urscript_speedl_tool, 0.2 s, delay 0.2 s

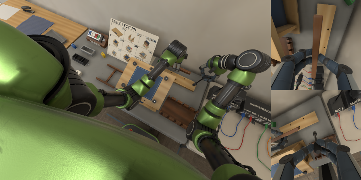R 384 551 331, 8 99 9, 65 2 -76, 6, tips 0 -11 143, 12 10 145, -12 13 146. L 293 659 466, 22 97 -7, 52 -6 85, 7, tips 0 11 143, 12 -13 146, -12 -13 146. Base. Camera 1602, 0 91 41, 100 0 0

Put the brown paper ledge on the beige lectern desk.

speedl(in_tool([0.000, 0.000, 0.000, 0.00, 0.00, 0.00]), a=5) # right
rq_move(255) # right
set_thumb([0.000, 0.000, 0.000]) # right
set_index([0.000, 0.000, 0.000]) # right
set_middle([0.000, 0.000, 0.000]) # right
speedl(in_tool([0.020, -0.083, -0.075, -0.13, 0.01, 0.03]), a=5) # left
rq_move(255) # left
set_thumb([0.000, 0.000, 0.000]) # left
set_index([0.000, 0.000, 0.000]) # left
set_middle([0.000, 0.000, 0.000]) # left
set_base([0.000, 0.000, 0.00])
